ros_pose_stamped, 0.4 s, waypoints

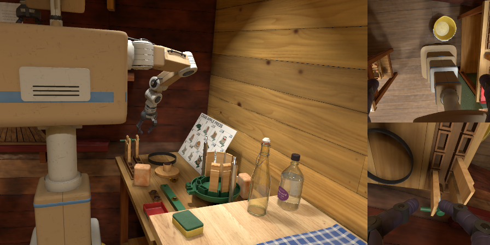R 458 -403 1006, 41 7 -91, -16 99 1, 24, tips 0 -21 146, 0 20 147. L 391 123 1452, 0 0 -100, 0 -100 0, 126, tips 0 75 146, 0 -74 147. Base. Camera -1060 -61 1476, 91 -34 -25, -33 -94 6
right_pose: {position: {x: 0.4584, y: -0.4034, z: 1.0055}, orientation: {x: -0.075, y: 0.975, z: 0.019, w: 0.209}}
right_gripper: {position: 0.0244}
right_thumb: {thumb_x: 0.0000, thumb_y: -0.0208, thumb_z: 0.1459}
right_index: {index_x: 0.0000, index_y: 0.0202, index_z: 0.1466}
left_pose: {position: {x: 0.3907, y: 0.1232, z: 1.4516}, orientation: {x: -1.000, y: 0.000, z: 0.000, w: 0.001}}
left_gripper: {position: 0.1261}
left_thumb: {thumb_x: 0.0000, thumb_y: 0.0746, thumb_z: 0.1460}
left_index: {index_x: 0.0000, index_y: -0.0741, index_z: 0.1465}
base: {forward: 0.0000, left: 0.0000, turn_left: 0.000}

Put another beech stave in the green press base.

right_pose: {position: {x: 0.5314, y: -0.3769, z: 0.9874}, orientation: {x: -0.019, y: 0.970, z: 0.003, w: 0.243}}
right_gripper: {position: 0.0241}
right_thumb: {thumb_x: 0.0000, thumb_y: -0.0212, thumb_z: 0.1459}
right_index: {index_x: 0.0000, index_y: 0.0199, index_z: 0.1466}
left_pose: {position: {x: 0.3910, y: 0.1235, z: 1.4515}, orientation: {x: -1.000, y: 0.000, z: 0.001, w: 0.001}}
base: {forward: 0.0000, left: -0.0001, turn_left: 0.000}
